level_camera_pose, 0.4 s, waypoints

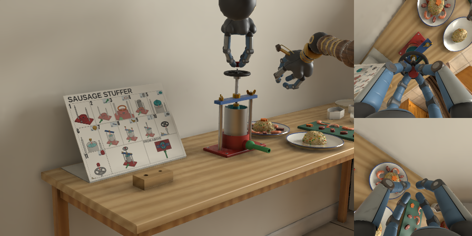R 455 343 2125, -31 61 73, 90 -8 44, 28, tips 0 -24 179, 24 0 179, 0 24 179, -23 0 179. L 231 247 1921, -1 100 2, 76 -1 65, 20, tips 0 21 178, 20 1 178, 0 -19 178, -20 0 178. Base. Camera 591, 0 24 97, 100 0 0
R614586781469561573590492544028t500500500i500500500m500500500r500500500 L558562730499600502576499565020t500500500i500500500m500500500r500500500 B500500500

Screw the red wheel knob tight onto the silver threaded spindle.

L558563731498600504576499565005t501481488i472502482m498526484r526502484
